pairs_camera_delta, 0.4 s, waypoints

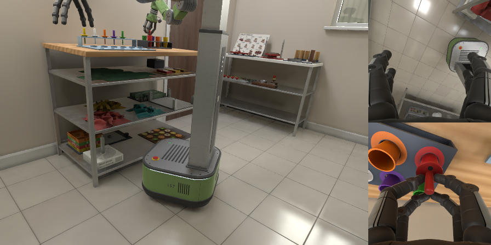R -290 -727 1878, -35 80 48, -51 27 -82, 13, tips 18 -14 146, 18 14 145, -18 8 144, -18 -7 144. L -414 -380 880, -7 94 34, 29 -31 91, 126, tips 18 74 147, 18 -74 147, -18 -74 147, -18 74 147. Base. Camera 962, 7 -94 -34

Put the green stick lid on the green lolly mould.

R: position x=+3 y=-36 z=-16 rotation rx=+0.2 ry=-0.1 rz=+0.3 grip=+7 thumb thumb_x=+0 thumb_y=-3 thumb_z=+0 index index_x=+0 index_y=+4 index_z=+0 middle middle_x=+0 middle_y=+6 middle_z=+0 ring ring_x=+0 ring_y=-7 ring_z=+0 | L: position x=+1 y=+1 z=+0 rotation rx=+0.1 ry=+0.0 rz=+0.1 | base forward=+0 left=+0 turn_left=+0.0
